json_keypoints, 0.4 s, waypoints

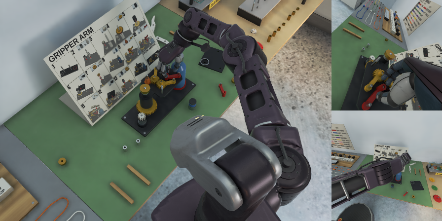R 585 -228 173, -2 -1 -100, 4 100 -1, 23, tips 13 22 104, 20 60 106, 5 56 105, -8 34 56, -18 33 50. Base. Camera -8 121 1022, 46 -26 -85, -49 -87 0
{"arm": {"points": [587.7, -226.4, 292.9, 584.1, -249.5, 173.2, 586.1, -206.4, 172.6], "thumb": [12.8, 22.4, 104.3], "index": [20.1, 59.8, 105.9], "middle": [5.4, 56.4, 105.0], "ring": [-8.0, 33.9, 55.7], "little": [-17.7, 32.9, 49.8]}, "base": [0.0, 0.0, 0.000]}

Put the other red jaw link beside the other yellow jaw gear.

{"arm": {"points": [564.0, -279.2, 301.1, 552.8, -298.1, 181.2, 570.8, -259.9, 180.9], "thumb": [13.2, 22.1, 104.5], "index": [20.2, 56.0, 105.4], "middle": [5.3, 56.9, 105.0], "ring": [-8.0, 33.9, 55.0], "little": [-17.5, 32.9, 49.9]}}
